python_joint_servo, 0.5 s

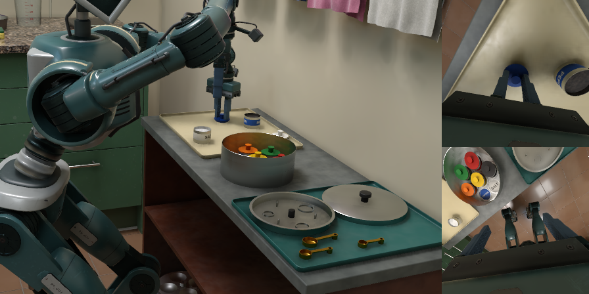R joints 122 14 -87 97 -58 96 -95, 352 8 1038, 0 0 -100, 0 -100 0, 110. L joints 74 89 -82 84 -89 81 -133, 371 585 785, 1 0 -100, 79 -62 1, 27. Torso joints 266. Base. Camera 353 -1499 1441, 1 94 -35, 100 1 6
right.servo_j([2.124, 0.249, -1.520, 1.685, -1.013, 1.683, -1.658])
right.gripper.move(0.110)
left.servo_j([1.289, 1.551, -1.433, 1.462, -1.558, 1.419, -2.325])
left.gripper.move(0.027)
torso.move(0.266)
base.move(0.000, 0.000, 0.000)

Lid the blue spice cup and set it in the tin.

left.servo_j([1.300, 1.550, -1.421, 1.464, -1.561, 1.442, -2.322])
left.gripper.move(0.000)
